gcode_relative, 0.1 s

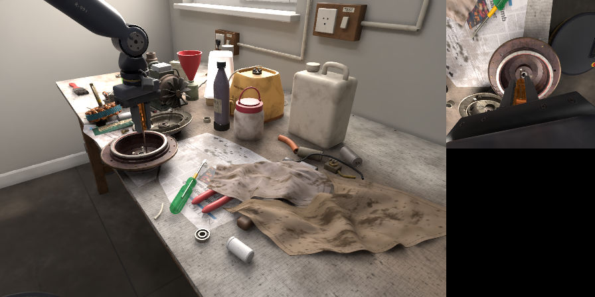R 583 8 127, 0 0 -100, -96 -27 0, 19. Base. Camera 348 -702 461, 50 71 -49, 82 -58 0

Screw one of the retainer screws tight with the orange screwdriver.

G91 G1 X0.1 Y0.3 Z0.2 A-0.1 B-0.2 C12.9 S0.1
